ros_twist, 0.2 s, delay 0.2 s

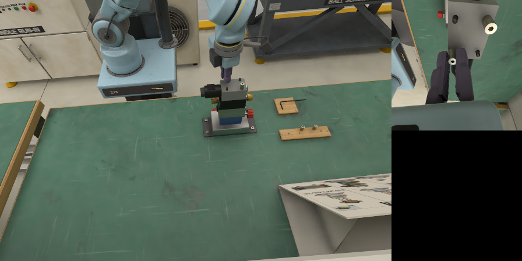R 413 376 217, 0 1 -100, 96 29 0, 9. Base. Camera 873 287 654, -56 -1 -83, 6 100 -5

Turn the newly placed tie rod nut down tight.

twist: {linear: {x: 0.010, y: -0.004, z: 0.000}, angular: {x: 0.00, y: -0.02, z: -0.62}}
gripper: {position: 0.000}
cmd_vel: {linear: {x: 0.000, y: 0.000}, angular: {z: 0.00}}
